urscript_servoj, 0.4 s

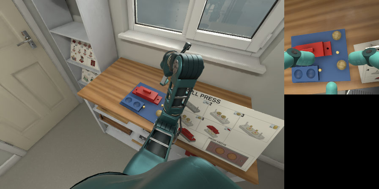R joints 72 50 122 31 -107 156, 302 -466 323, 22 -46 -86, -85 35 -40, 56, tips 0 -36 141, 31 18 141, -31 18 141. Torso joints 575. Base. Head -45 49. Camera 87 -55 688, 47 -47 -75, -70 -71 0
servoj([1.2514, 0.8772, 2.1336, 0.5457, -1.8753, 2.7151])
rq_move(159)
set_thumb([0.000, -0.036, 0.141])
set_index([0.031, 0.018, 0.141])
set_middle([-0.031, 0.018, 0.141])
set_torso([0.575])
set_base([0.000, 0.000, 0.0000])
set_head([-0.7817, 0.8492])

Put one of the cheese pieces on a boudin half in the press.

servoj([1.2535, 0.8772, 2.1348, 0.5481, -1.8757, 2.7157])
rq_move(158)
set_thumb([0.000, -0.037, 0.141])
set_middle([-0.030, 0.018, 0.141])
set_base([0.056, -0.002, -0.0886])
set_head([-0.7797, 0.8498])
